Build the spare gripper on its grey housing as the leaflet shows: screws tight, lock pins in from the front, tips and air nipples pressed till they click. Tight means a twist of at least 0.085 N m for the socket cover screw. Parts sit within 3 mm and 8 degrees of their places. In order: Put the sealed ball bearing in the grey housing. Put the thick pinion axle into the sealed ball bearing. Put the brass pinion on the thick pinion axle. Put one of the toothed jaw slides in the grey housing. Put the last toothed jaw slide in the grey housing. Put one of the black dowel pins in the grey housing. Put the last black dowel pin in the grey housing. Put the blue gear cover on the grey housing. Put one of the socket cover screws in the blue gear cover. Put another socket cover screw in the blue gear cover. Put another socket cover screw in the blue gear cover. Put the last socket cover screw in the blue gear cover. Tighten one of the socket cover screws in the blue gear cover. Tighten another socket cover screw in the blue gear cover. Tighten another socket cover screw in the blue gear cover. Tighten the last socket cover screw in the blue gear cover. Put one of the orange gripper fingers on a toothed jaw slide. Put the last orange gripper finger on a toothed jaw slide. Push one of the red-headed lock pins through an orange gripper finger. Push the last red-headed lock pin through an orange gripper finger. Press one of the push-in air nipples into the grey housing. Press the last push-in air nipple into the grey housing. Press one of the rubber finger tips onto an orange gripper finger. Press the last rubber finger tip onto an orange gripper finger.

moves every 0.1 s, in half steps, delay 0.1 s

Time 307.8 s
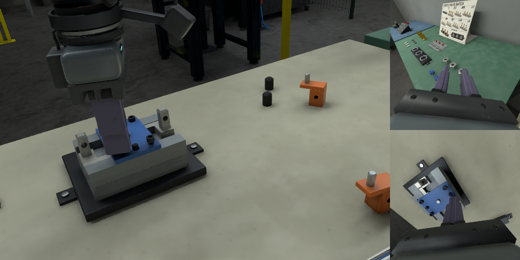C531 R470555338500600500504500400000e422457387 L643525457591538484471532410029e616481549

R500510502500606498500
R500510502500604500500
R500510502500604500500
R500510502500606500500e500508502
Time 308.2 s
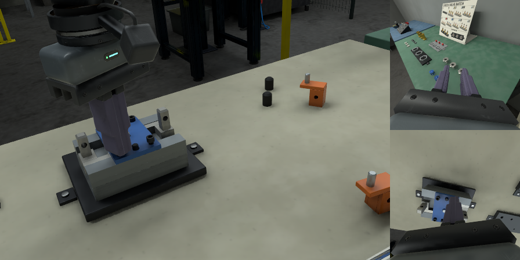C531 R470555338500600500432500426000e421461387 L643525457591538484471532410029e616481549

R500510502500606500500e500504500
R500510502500604500500e500502500
R500510502500604500500e498506498
R500510502500604500500e500504500
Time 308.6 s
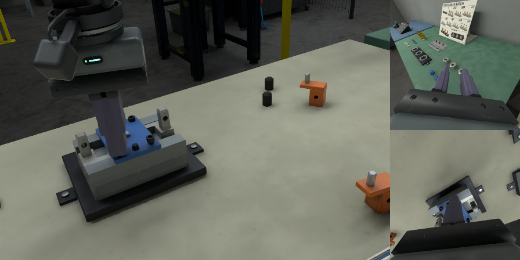C531 R470555338500600500400500495000e421462387 L643525457591538484471532410029e616481549

R500510502500606500500e500508502
R500510502500606500500e502506502
R500510502500606500500e502506500 Le500498498
R500510502500604500500e502502502
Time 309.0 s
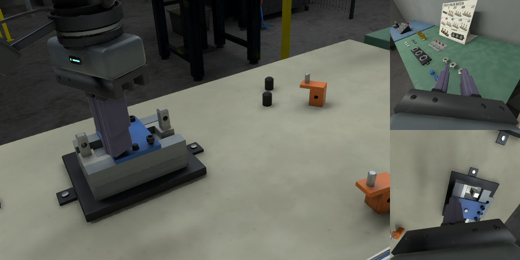C531 R470555338500600500426500567000e421462387 L643525457591538484471532410029e616480549

R500510502500604500500e502506502
R500510502500606500500e502504500
R500510502502606500500e504508501
R500510502502598500500e504504499
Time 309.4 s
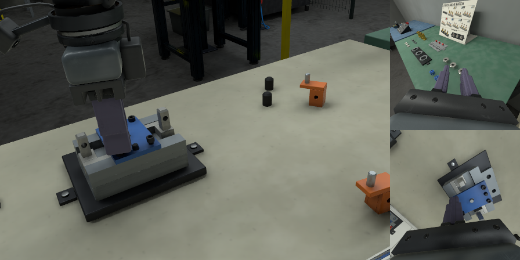C531 R471555338500600499494501600000e421462387 L643525457591538484471532410029e616480549

R500516502500560500500e502506500
R499524504500522500500e500512498
R499530506500506500500e500514498
R499534508500510500500
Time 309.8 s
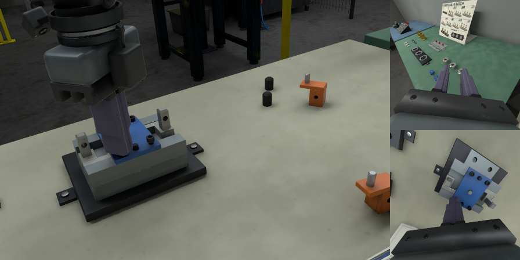C531 R471555338500600500539500592000e421462387 L643525457591538484471532410029e616480549

R499536508500548500500
R499536508500588500500
R499536508502606500500e504518499
R499536508502610500500e506512501
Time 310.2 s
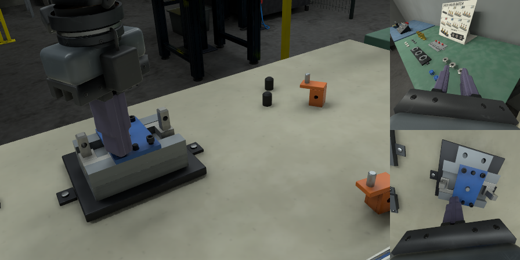C531 R471555338500600499567500574000e420464387 L642525456591538484471531410029e616480549

R500536510500612500500e500514500
R500536510500606500500
R500536510500566500500
R503536509500524500500
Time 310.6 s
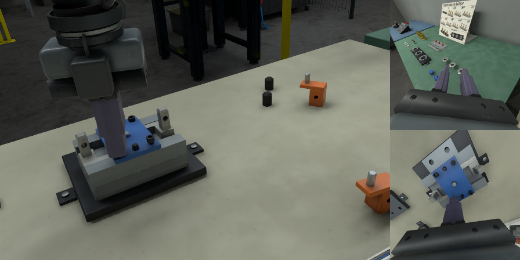C531 R470555338500600500600500503000e420464387 L642525456591538484471531410029e616480549

R503536509500506500500
hold
R503534509
R503524507
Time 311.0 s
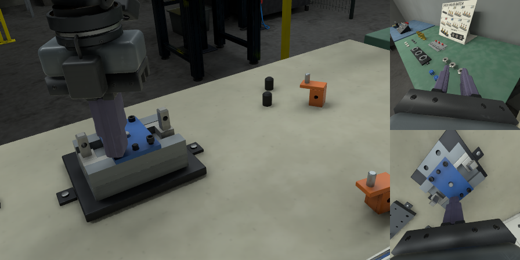C531 R470555338500600500600500493000e420464387 L642525456591538484471531410029e616480549

R503512505
R501502504
R504496503500494498500
R502496500500456498500e506470503
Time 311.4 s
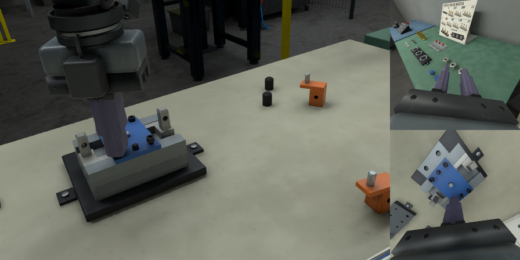C531 R470555338500600500600500493000e420464387 L643525457591538484471532410029e616481549

R500496498500414500500
R500498498500396500500
R500502502500392500500
R498500502500392500500
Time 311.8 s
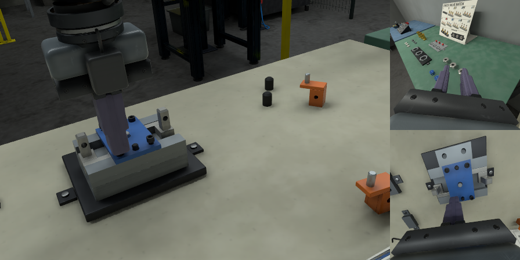C531 R471555338500600500584500554000e422459387 L643525457591538484471532410029e616480549

R500500500500400500500
R500508498500438500500
R502516502
R499518504500498500500
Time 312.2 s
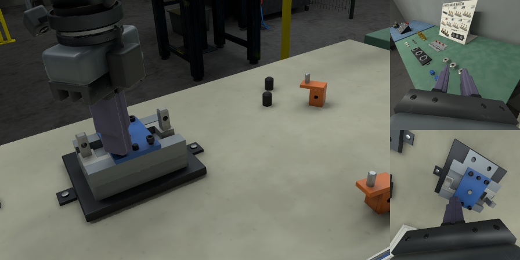C531 R470555338500600500541500591000e423457387 L643525457591538484471532410029e616480549

R501524504
R501530506
R501534506500508500500
R501536508500546500500
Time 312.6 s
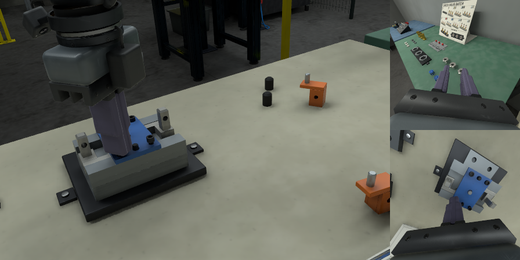C531 R470555338500600500541500591000e422457387 L642525457591538484471531410029e616480549

R501536508500588500500
R501536508500606500500e498528500
R501536508500612500500e500526500
R501536508500612500500e498532498
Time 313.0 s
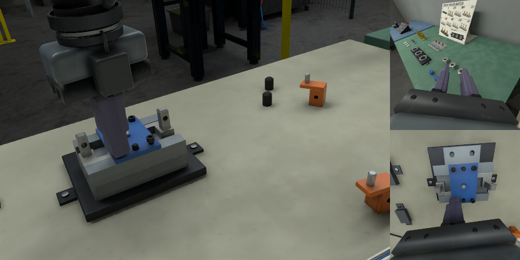C531 R470555338500600500587500550000e421460387 L642525456591538484471531410029e616480549

R503534509500604500500e498534498
R503524505500566500500
R502510502500526498500
R502498500
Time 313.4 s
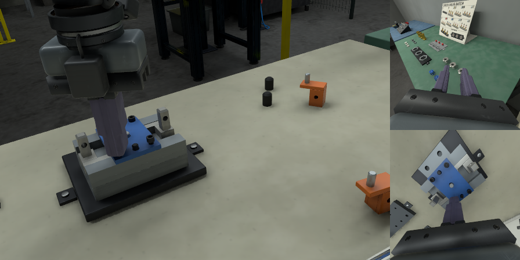C531 R470555338499600500600501493000e421463387 L643525457591538484471532410029e616480549

R502486498500500500500
R502470498500486500500
R500464498500472500500
R498466500500466500500e498466502
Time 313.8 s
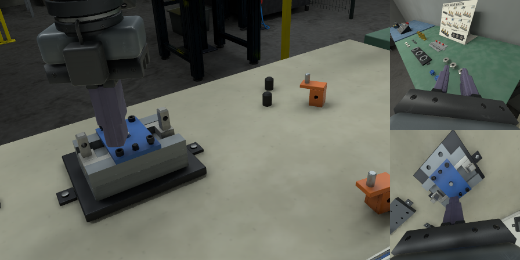C531 R471551338500600500600500500000e421461387 L643525457591538484471532410029e616481549

R500472500500466500500e497460504
R500482500500478500500
R500494500500490500500
R500498500
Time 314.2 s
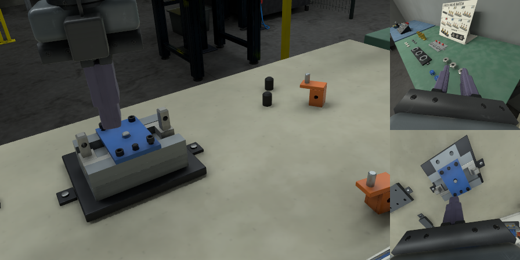C531 R470546338500600500598500520000e420455387 L643525457591538484471532410029e616481549

hold
hold
R500500500500484500500
R502498500500466500500
R504498503500444500500
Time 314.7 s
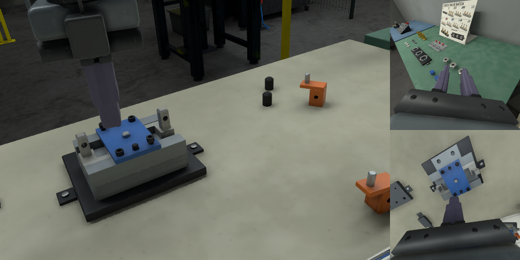C531 R470546338500600500597500526000e420454387 L643525457591538484471532410029e616481549

R504500503500424500500
R504502503500408500500e510480502
R506502503500400500500
R506502503500398500500
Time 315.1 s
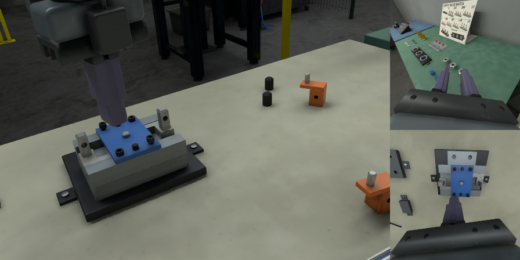C531 R471545339500600500569500572000e421451388 L643525457591538484471532410029e616480549

R506502503500398500500
R506502503500398500500e504496501
R506502503500396500500e500504500
R504504503500396500500e498506500
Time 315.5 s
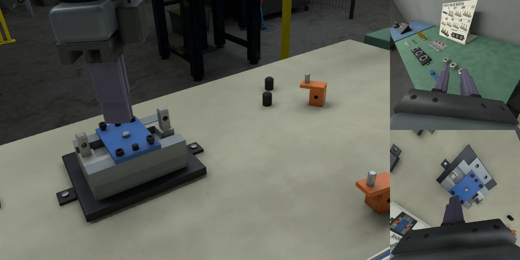C531 R473546339500600500499500600000e423449388 L643525457591538484471532410029e616480549

R506504503500396500500
R506504503500398500500e504504499
R508504503500398500500
R506504503500396500500e502500500
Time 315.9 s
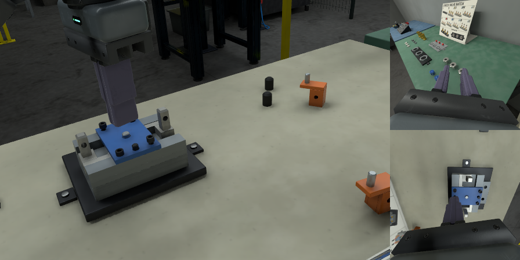C531 R474547340500600500428500570000e424449388 L643525457591538484471532410029e616480549

R506504503500396500500e502502500
R506506503500398500500e498506500
R508504503500398500500e502508498
R506504503500396500500e500502500
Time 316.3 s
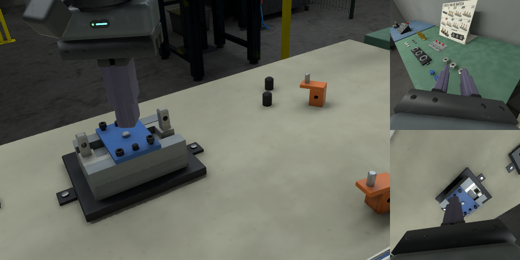C531 R475548341500600500400500499000e425450388 L643525457591538484471532410029e616481549

R506506503500396500500e500502500
R506506503500396500500
R506506503500396500500e502500500
R506504503500396500500
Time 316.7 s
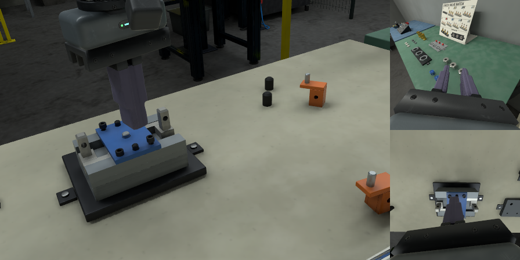C531 R476549341500600500430500428000e426450388 L643525457591538484471532410029e616480549

R505506505500398500500e502508498
R508506503500398500500e500510498
R506508503500398500500e504506499
R506506503500402500500e506506499
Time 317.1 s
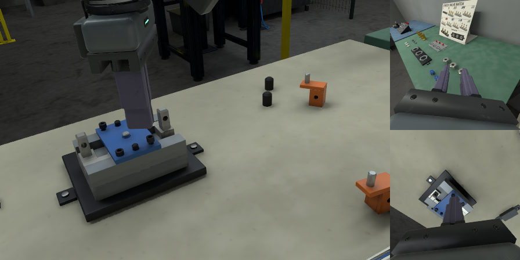C531 R478550342500600500501500400000e426451387 L643525457591538484471532410029e616480549

R506506503500408500500
R504506503500420500500
R504506503500436500500
R504506503500458500500
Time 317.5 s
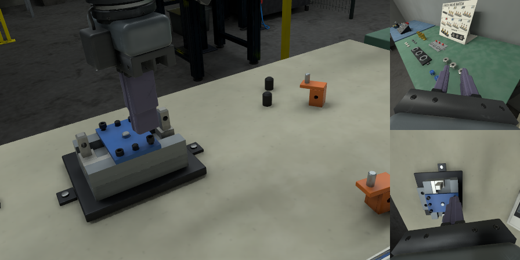C531 R479551343500600500565500424000e427451387 L643525457591538484471532410029e616480549

R504506501500476500500
R502506500500490500500
hold
hold
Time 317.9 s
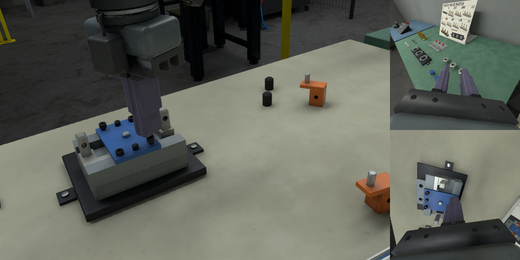C531 R479553343500600500580500440000e429450388 L643525457591538484471532410029e616480549

hold
R500504500
R500508500
R500512500
R500514502500506500500
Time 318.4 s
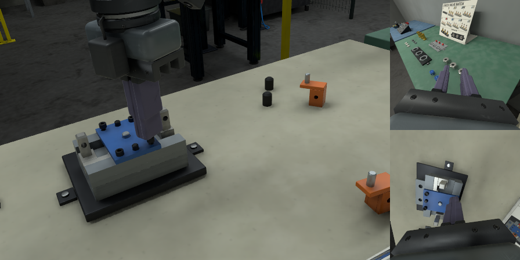C531 R479554343500600500580500440000e429451387 L643525457591538484471532410029e616480549

R500510502500544500500
R500510502500586500500
R500510502502604500500
R500510502502608500500
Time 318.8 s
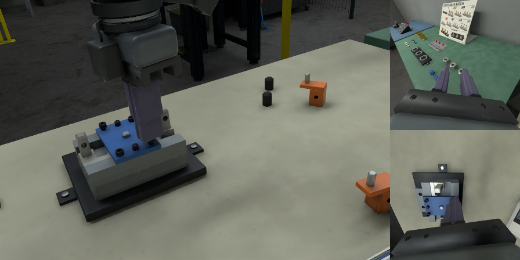C531 R479554343500600499556500417000e428453387 L643525457591538484471532410029e616480549

R500510502500608500500
R499510504500608500500
R499510504500608500500
R499510504500610500500
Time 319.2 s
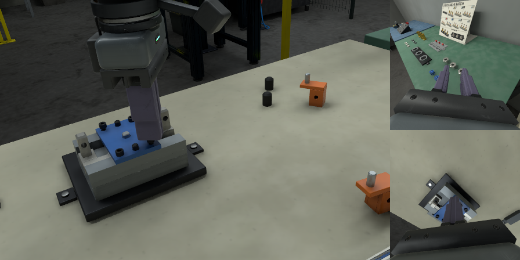C531 R480554343500600500479500402000e426459387 L643525457591538484471532410029e616480549

R499510504500610500500e494510497
R499510504500608500500e498498498
R499510504500608500500e500504500
R499510506500608500500e502504502
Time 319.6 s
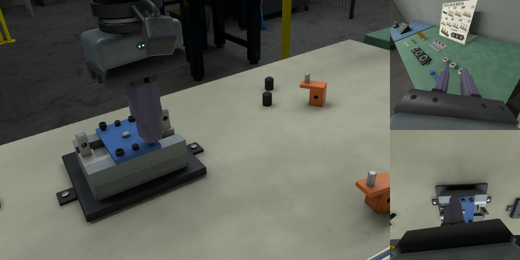C531 R479554343500600499414500449000e425461387 L643525457591538484471532410029e616480549

R501510506502608500500e502504498
R501510506502608498500e500498500
R501510506500608500500e500506500
R501510506500608500500e502506502
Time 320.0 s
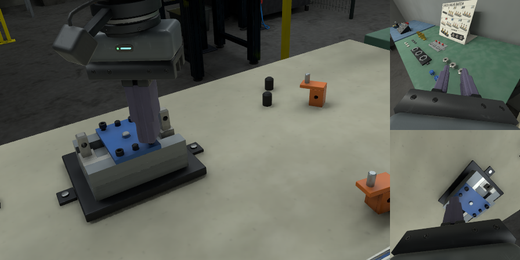C531 R479554343500600500404500528000e425460387 L643525457591538484471532410029e616481549

R501510504502608500500e502506498
R501510504502608498500e500506500
R503510505500608500500e500506498
R503510505500608500500e502504500
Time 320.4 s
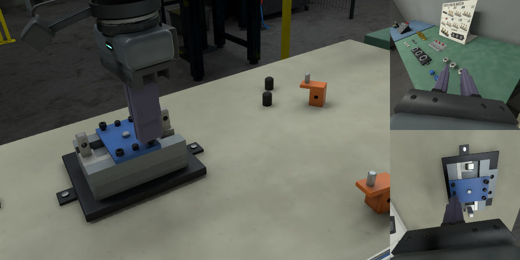C531 R479554343500600500454500589000e425461387 L643525457591538484471532410029e616481549

R503510505500608500500e500504498
R503510505500608500500e504504501
R503510505500608498500e500506502
R504510503500608498500e500502500
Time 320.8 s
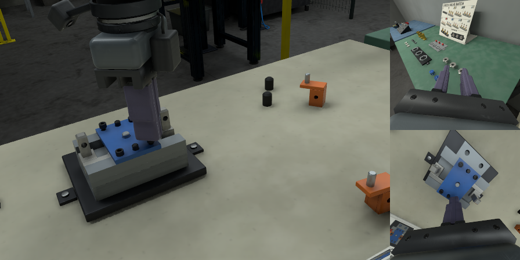C531 R479554343499600499533501594000e425461386 L643525457591538484471532410029e616480549

R504510503500608498500e500502500
R502510502500610500500e502508500
R502510502500610500500e500512498
R502510502500600498500
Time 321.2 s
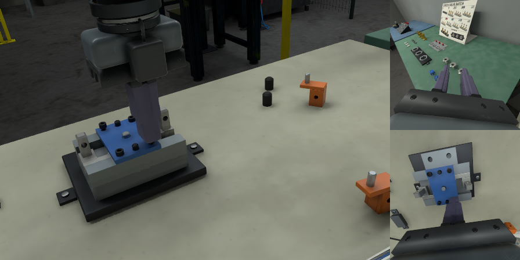C531 R479554343500600500592501540000e425461387 L643525457591538484471532410029e616481549

R502510502500562498500
hold
R502510502500504500500
hold
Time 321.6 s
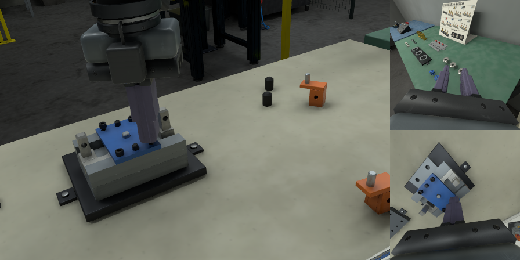C531 R479554343500600500600500494000e425463386 L643525457591538484471532410029e616480549

hold
R502502500
R500496500500492500500
R500496500500456500500
R500498500500416500500
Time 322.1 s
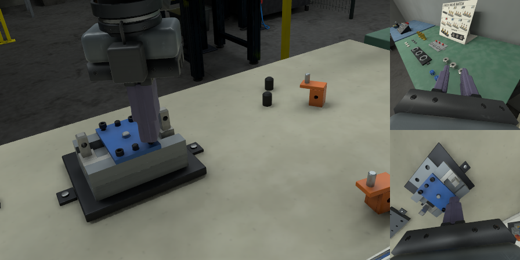C531 R479554343500600500600500495000e425463386 L643525457591538484471532410029e616480549

R500498500500398500500e504476501
R500498500500394500500
R500500500500394500500
R500500500500394500500
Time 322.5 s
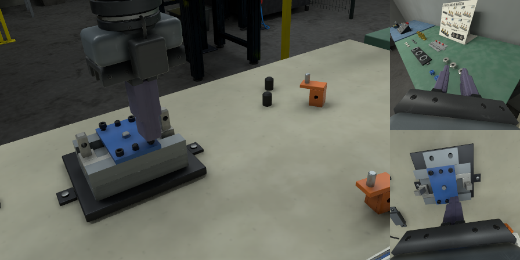C531 R479554343500600500579500562000e426459387 L643525457591538484471532410029e616480549

R502500500500394500500e514476502
R500500500500396500500
R500500500500394500500e508488501
R500500500500394500500
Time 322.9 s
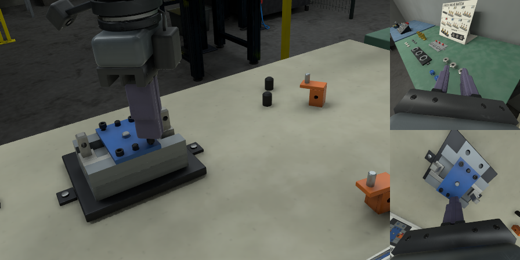C531 R479554343500600500510500599000e427454387 L643525457591538484471532410029e616480549

R500500500500394500500e502498500
R500500500500394500500e496506499
R500500500500396500500
R500500500500394500500e500500500
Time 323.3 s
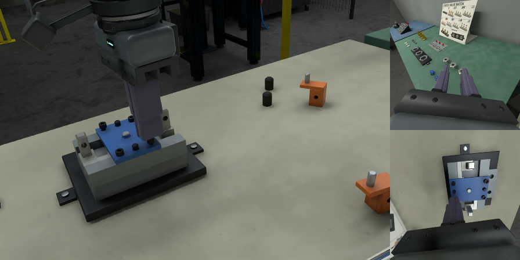C531 R479554343500600500435500576000e428454387 L643525457591538484471532410029e616481549

R500500500500394500500
R498502500500396500500e498502500
R500500500498394500500e496506499
R498500500500394500500
